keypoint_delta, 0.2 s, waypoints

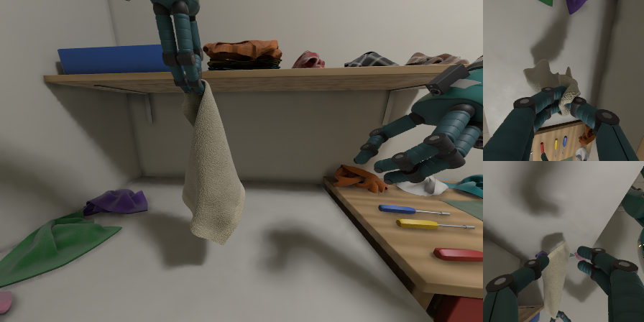R 202 72 229, -69 72 7, -10 0 -99, 40, tips 0 -29 145, 12 28 147, -12 28 147. L -82 -45 299, 2 94 34, 8 -34 94, 0, tips 0 7 146, 12 -3 146, -12 -7 147. Base. Head 3 17. Camera 1084, 0 30 96, 100 0 0

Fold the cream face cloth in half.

R492502501500499505499499496t500500500i500500500m500500500 L497502503506499501497501493t500466476i500526484m500528484 B500500500 E501500
